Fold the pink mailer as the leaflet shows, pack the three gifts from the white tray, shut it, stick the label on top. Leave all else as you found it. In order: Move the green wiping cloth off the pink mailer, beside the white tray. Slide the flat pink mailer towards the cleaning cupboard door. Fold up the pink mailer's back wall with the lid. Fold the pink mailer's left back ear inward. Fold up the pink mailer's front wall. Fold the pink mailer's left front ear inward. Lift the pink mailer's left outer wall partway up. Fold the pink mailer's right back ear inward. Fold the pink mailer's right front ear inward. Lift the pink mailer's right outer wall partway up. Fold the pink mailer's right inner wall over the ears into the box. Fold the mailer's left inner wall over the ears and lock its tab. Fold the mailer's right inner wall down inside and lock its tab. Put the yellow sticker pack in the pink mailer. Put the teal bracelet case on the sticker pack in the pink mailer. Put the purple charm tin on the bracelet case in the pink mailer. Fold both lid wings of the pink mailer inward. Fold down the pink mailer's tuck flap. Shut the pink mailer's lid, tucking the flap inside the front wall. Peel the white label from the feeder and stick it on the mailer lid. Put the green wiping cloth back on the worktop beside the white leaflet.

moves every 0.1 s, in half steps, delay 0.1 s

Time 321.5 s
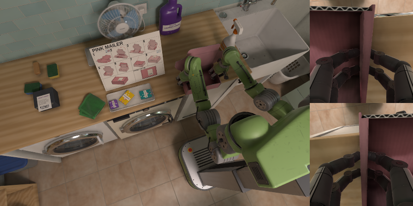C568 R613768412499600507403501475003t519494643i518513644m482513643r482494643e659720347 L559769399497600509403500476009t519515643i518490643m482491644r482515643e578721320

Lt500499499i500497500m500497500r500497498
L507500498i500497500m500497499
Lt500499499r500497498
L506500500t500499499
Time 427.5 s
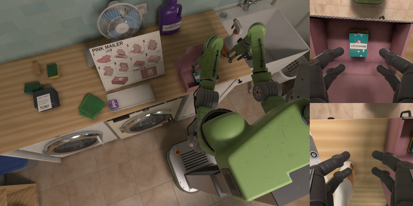C568 R634738427497600508406500467040t518472646i518528647m482528647r482472647e645696348 L581747408499600500407499463064t518540646i518460647m482460646r482540646e566689333

L408500466501470498500
L401500463500468500500
L399498462498468499500e462510470
L399498462498468499500e465512473
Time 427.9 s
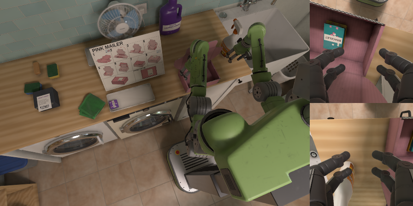C568 R634738427497600508406500466040t518472646i518528647m482528647r482472647e645696348 L562747401500600501418500443064t518540646i518460647m482460646r482539646e559691325

L401500463499466502500
L401500463499466502500
L401498463499466502500
L401498463499468502500
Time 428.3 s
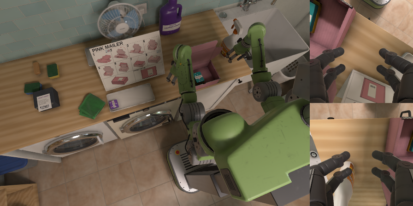C568 R634738427497600508406500467040t518472646i518528647m482528647r482472647e645696348 L539747394500600500435500424064t518540646i518460647m482460646r482539646e551693318

L399498462499468502500
L399500462500466500500
L401500463500466500500
L401498463499468502500
